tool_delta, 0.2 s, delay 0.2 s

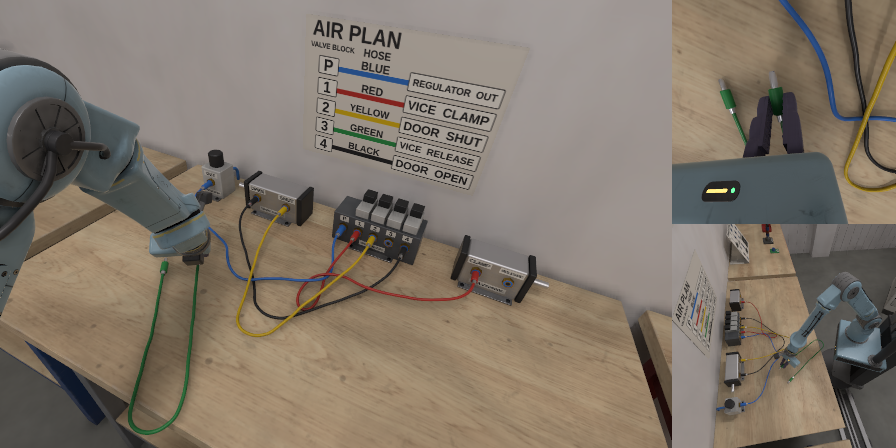R -245 512 542, -8 84 53, 98 -2 18, 13. Base. Camera 571, 5 60 79, 100 -8 0

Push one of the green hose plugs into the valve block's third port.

R509581464490499512487 B500500500
